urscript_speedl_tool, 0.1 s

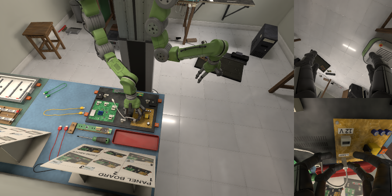R -70 783 370, 7 91 -41, 99 -12 -9, 44, tips 18 -30 130, 18 30 131, -18 16 146, -18 -6 140. L 416 684 631, 22 96 14, -95 25 -21, 126, tips 18 74 147, 18 -74 147, -18 -74 147, -18 74 147. Base. Camera 825, 1 83 55, 100 -1 0

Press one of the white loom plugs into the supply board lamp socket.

speedl(in_tool([0.000, 0.000, 0.000, 0.00, 0.00, 0.00]), a=5) # right
rq_move(166) # right
set_thumb([0.000, 0.000, 0.000]) # right
set_index([0.000, 0.000, 0.000]) # right
set_middle([0.000, 0.000, 0.000]) # right
set_ring([0.000, 0.000, 0.000]) # right
speedl(in_tool([0.000, 0.000, 0.000, 0.00, 0.00, 0.00]), a=5) # left
rq_move(0) # left
set_thumb([0.000, 0.000, 0.000]) # left
set_index([0.000, 0.000, 0.000]) # left
set_middle([0.000, 0.000, 0.000]) # left
set_ring([0.000, 0.000, 0.000]) # left
set_base([0.000, 0.000, 0.00])
